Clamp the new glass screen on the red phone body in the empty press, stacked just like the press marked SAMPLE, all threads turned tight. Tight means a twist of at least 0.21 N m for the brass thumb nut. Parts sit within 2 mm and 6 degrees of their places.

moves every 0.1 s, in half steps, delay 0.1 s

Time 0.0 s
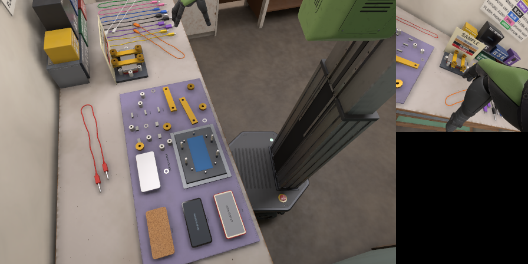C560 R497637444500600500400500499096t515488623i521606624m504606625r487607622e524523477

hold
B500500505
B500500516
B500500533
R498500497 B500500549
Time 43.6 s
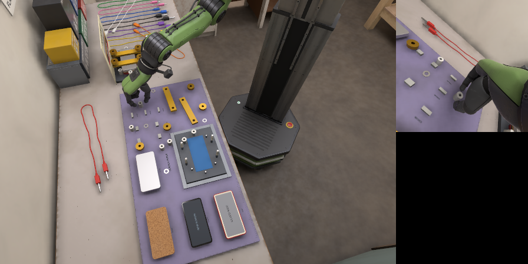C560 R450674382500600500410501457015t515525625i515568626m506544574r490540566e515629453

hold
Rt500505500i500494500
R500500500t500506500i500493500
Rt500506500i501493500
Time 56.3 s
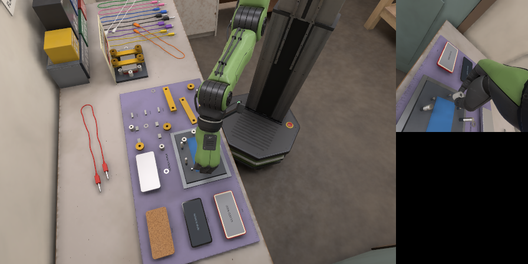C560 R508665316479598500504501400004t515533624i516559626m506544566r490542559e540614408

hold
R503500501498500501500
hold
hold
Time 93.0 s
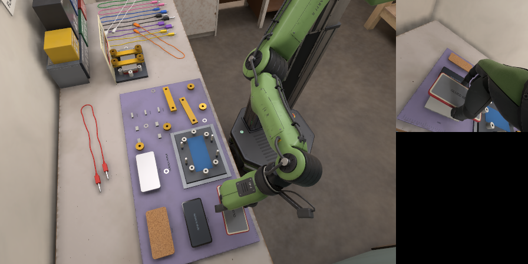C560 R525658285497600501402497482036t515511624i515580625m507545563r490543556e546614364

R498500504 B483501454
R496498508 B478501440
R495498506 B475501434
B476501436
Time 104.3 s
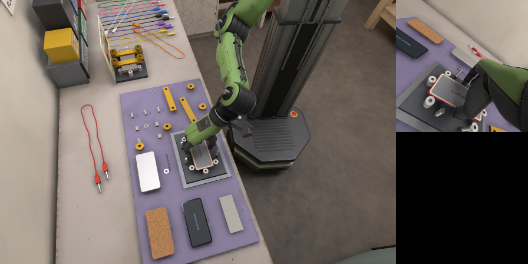C560 R504670332498600499404498471036t514511624i515581625m507545563r490543556e530624415

hold
R501490502
R502482503
R499484503499500503500
hold
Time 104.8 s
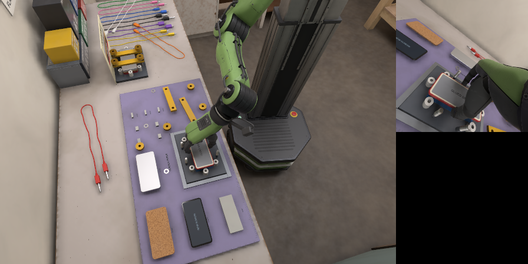C560 R504668333498600499404497472036t514511624i515581625m507545563r490543556e529624415

R500500500500500500500
hold
hold
hold
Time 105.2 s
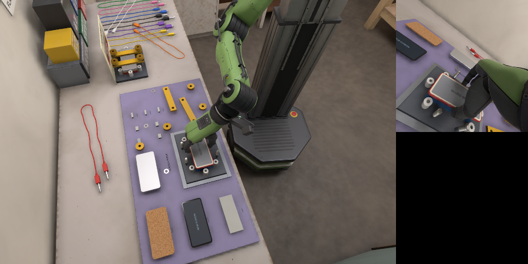C560 R504668333497600499404497472036t514511624i515581625m507545563r490543556e529624416

R503502501499502498500
R503504501496506498500
R501506502
R500504500
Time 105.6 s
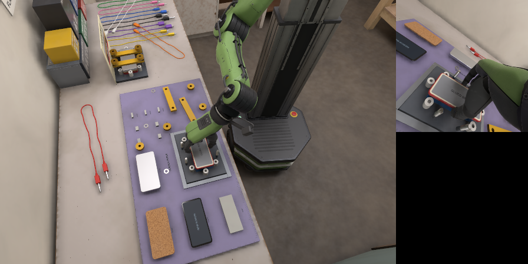C560 R504668333498600497403498474036t514511624i515581625m507545563r490543556e529624416

R500504500
R500504500
R500506500502500499500
hold
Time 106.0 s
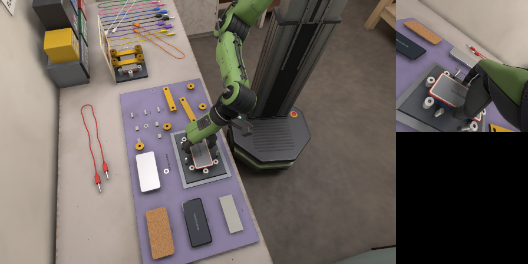C560 R504669333499600497403498474036t514511624i515581625m507545563r490543556e529624416

R502502499
hold
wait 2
R500502500
R500508500
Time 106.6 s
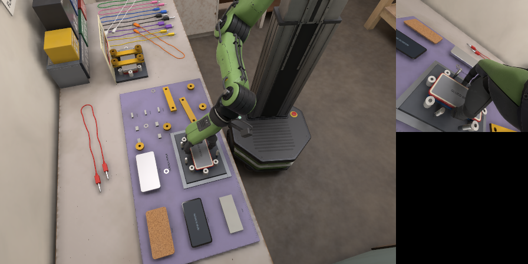C560 R504670333499600498403499474036t514511624i515581625m507545563r490543556e530624415

R500512500499500498500
R500512500
R501510502
R501510502
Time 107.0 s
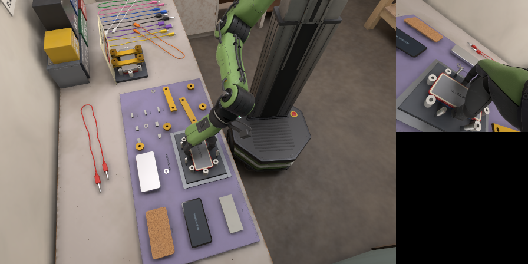C560 R504672333500600497403499474036t514511624i515581625m507545563r490543556e530625416

hold
hold
R500502500
hold
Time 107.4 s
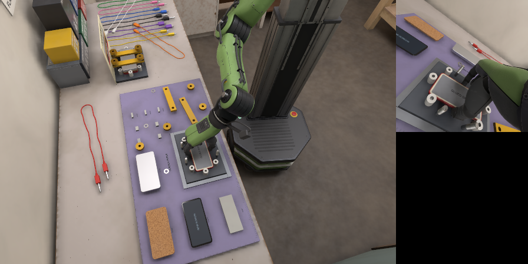C560 R504673333500600497403500474036t514512624i515581625m507545563r490543556e530625416

R500500500500500500500
hold
hold
hold
R500500500t502510499
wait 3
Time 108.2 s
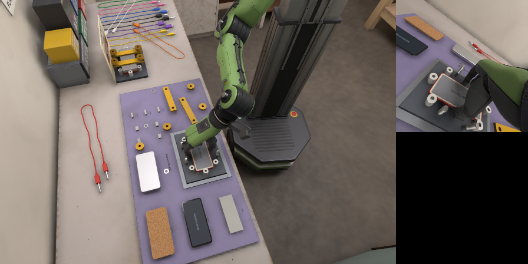C560 R504673333500600497403500474036t514511624i515581625m507545563r490543556e530625416

hold
Rt501505500i501495500
Rt500499500i500501500
Rt500498500i500502500
Rt500497500i500503500
Rt500496500i500504500
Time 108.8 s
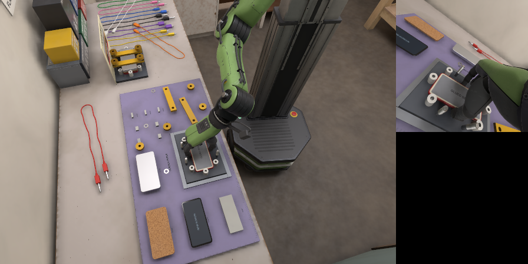C560 R504673333500600497403500474038t515510624i515582625m507545563r490543556e530625416

Rt500493500i500509500m500499503r500499503
Rt500495500i500507500m500499507r500498506
Ri500504500m500498507r500497507
Rm500500506r500499506
